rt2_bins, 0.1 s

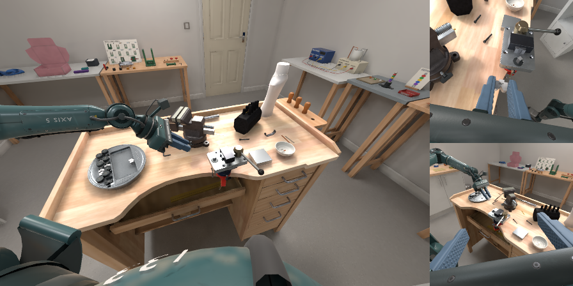R 399 -321 647, 28 92 -27, 95 -22 24, 110. L 465 215 422, 39 -61 -69, -84 -53 0, 20. Base. Head 14 41. Camera 110 21 777, 73 19 -66, 25 -97 0

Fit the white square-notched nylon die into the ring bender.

0 128 128 128 128 128 128 0 130 112 129 127 127 134 255 128 128 128 128 128
